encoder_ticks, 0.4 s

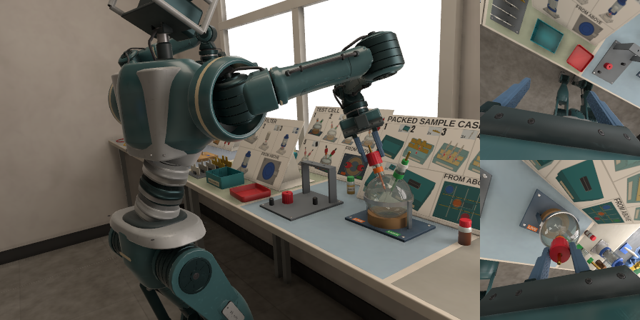R joints 107 43 -116 97 -91 96 -166, 469 -306 189, -7 -41 -91, 60 -74 29, 36. L joints 134 59 -104 114 120 -103 59, 360 258 379, 0 0 -100, 7 -100 0, 110. Torso joints 417. Base. Camera -470 -842 448, 63 74 -23, 75 -66 -9
3268,2536,724,3149,1010,3142,161,36,3570,2724,865,3343,3409,873,2724,110,417,0,0,2048

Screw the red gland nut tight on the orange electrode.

3277,2535,713,3154,1015,3135,483,27,3571,2724,866,3343,3410,873,2724,110,417,0,0,2048
